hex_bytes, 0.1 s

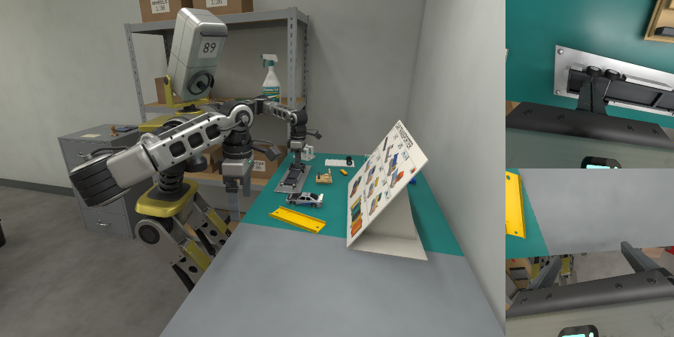R -41 325 606, 0 100 0, -19 0 -98, 110. L 182 459 1195, 0 100 0, -33 0 -95, 1. Base. Camera 1294, -2 37 93, 100 4 0

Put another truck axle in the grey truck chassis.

800800800800800800000800800800800800800E15800800800
